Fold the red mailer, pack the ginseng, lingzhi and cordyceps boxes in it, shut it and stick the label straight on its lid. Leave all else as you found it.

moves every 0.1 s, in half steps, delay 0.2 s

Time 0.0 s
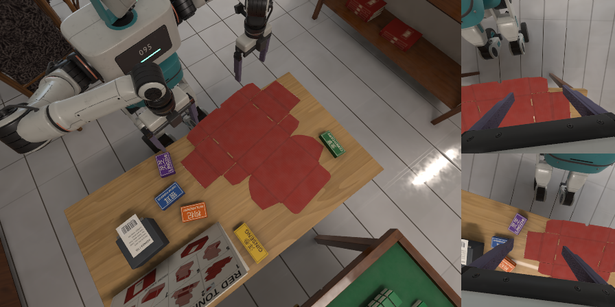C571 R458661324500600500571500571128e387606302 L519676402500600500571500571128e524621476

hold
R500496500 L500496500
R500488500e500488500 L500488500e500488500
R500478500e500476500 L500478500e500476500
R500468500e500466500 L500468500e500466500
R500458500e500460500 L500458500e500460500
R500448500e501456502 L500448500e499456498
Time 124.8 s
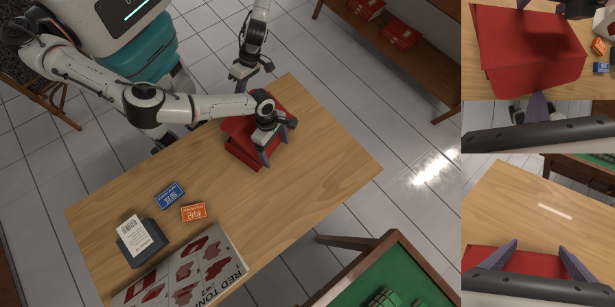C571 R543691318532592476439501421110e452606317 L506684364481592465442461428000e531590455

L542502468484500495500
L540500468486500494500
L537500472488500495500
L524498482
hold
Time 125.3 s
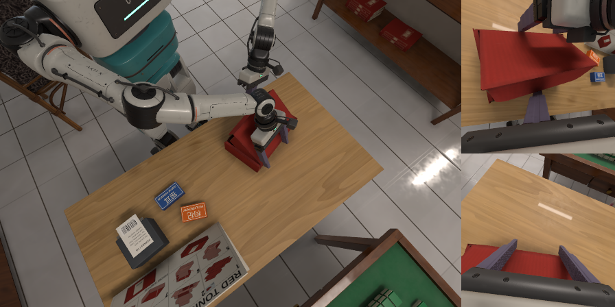C571 R543691318532592476439501421110e452605317 L515685357485588454440455434000e531593456

hold
hold
R485476513504500507500
R472448524508500512500
R463440530511500513500
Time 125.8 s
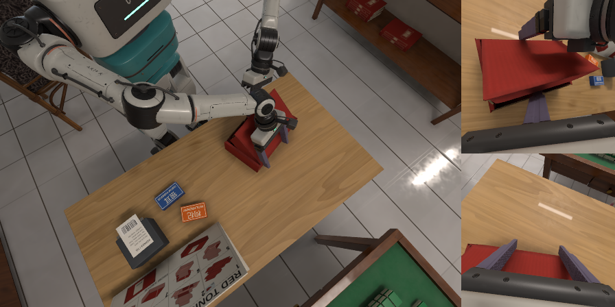C571 R542691319531592477439501421110e452605317 L518685355486586452439454435000e531594455

R456450535511500515500
R458460532515500521500 L502500499
R463466530518500524500
R465470530520500525500
R467474529520498523500
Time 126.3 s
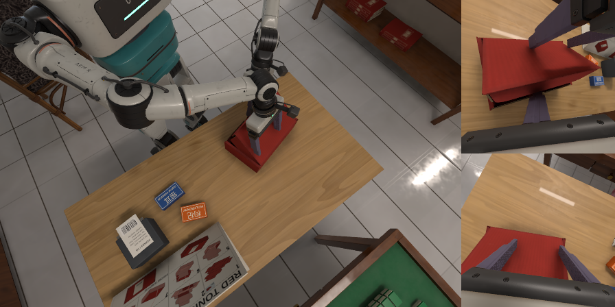C571 R532677326516598487438500422110e450597313 L518685355486586452439454435000e531594455

R474494523511498513500 L502500499
R480514517501500504500 L502500499499502498500
R483524512 L499496503
R486528509498498501500 L493494504498502501500
R488532508 L490496507
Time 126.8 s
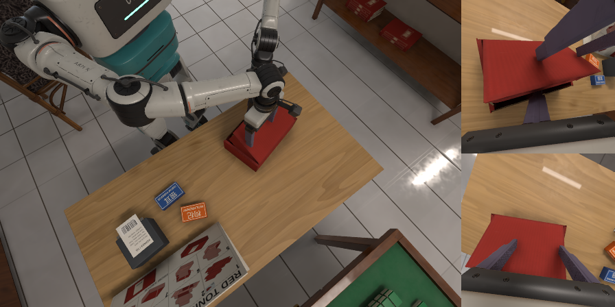C571 R525673332505600498438501422110e451595313 L518686356486587452438455436000e531595455

R490534507 L488496510
R493528504 L482496516
R493528504 L475492520
R494532502 L468488525
R494532502 L465486528e497478516
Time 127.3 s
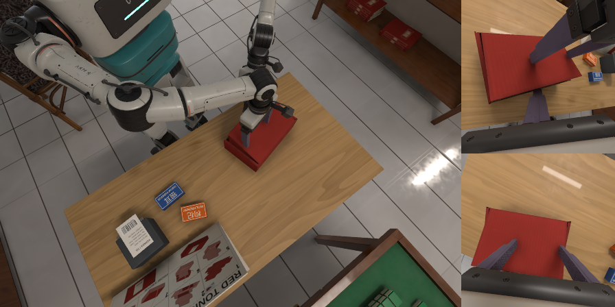C571 R522680334505600497438501421110e450598312 L514684359485586451438454436000e531594458

R498532501 L478490517e498486513
R498532501 L491496505e499498504
R500524500
R499512498
R499508498
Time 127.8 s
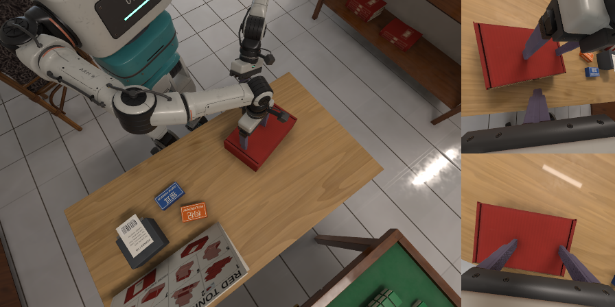C571 R521688335504600497438500421110e450603312 L508682363486586451438454436000e530591462

hold
hold
R481476487498494501460 L523472499
R460450473494486500460 L547448498497502505500
R438454456489480499460 L572458496494502508500
R418478446486474502500 L591486497495504510500
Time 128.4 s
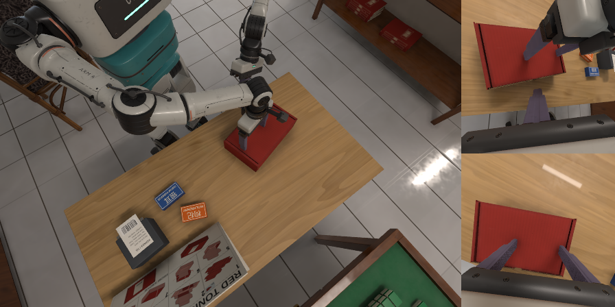C571 R519685333504600495441499419110e446599307 L512678363485586451438453437000e530589465

R410490440486470502500e434462437 L601500496493504511500
R409490438486470502460e430464442 L604500497493504511500
R410490440485472505460 L602498497492504509500
R412492440485472505460 L601500496492504509500
R413494435484470503500 L596502497494502508500
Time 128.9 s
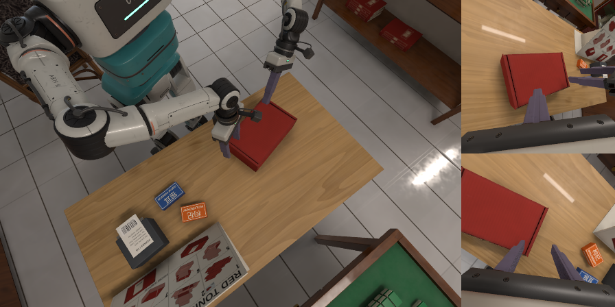C571 R498679319507599485461489408070e432591293 L535674363475582448441444441000e530597467

R415498430486470502500 L583500497496502508500
R418498431486470502500 L558498497497500503500
R418500431484470503500e406490473 L533500498498500501500
R417500430484472503500e402492480 L515500502
R417498430484472503500
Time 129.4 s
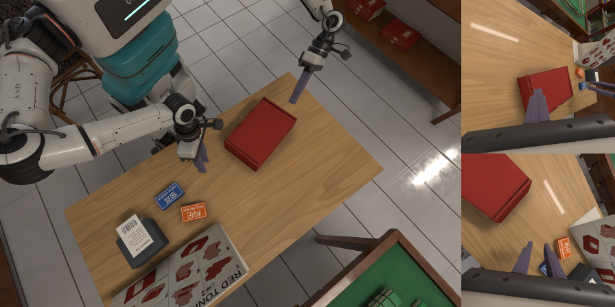C571 R475678301512596473489475404030e407587280 L557674362467576444444437446000e531605454

R418500431484470503500e376520493 L503502501
R418500433484470503500e367536504
R416504438486472502500e359548519
R412506446486472502500e358544536
R407508451484472503500e356540556
